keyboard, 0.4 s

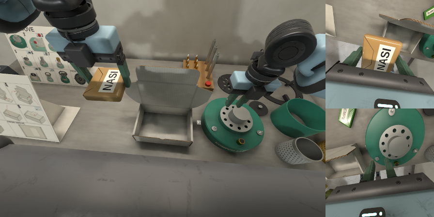R 254 337 234, 0 100 -1, 100 0 -9, 28. L -143 218 224, 1 100 0, 100 -1 -7, 90. Base. Head 5 58. Camera 535, 0 85 53, 100 0 0

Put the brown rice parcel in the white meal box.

L> d35 f67 e1 x4
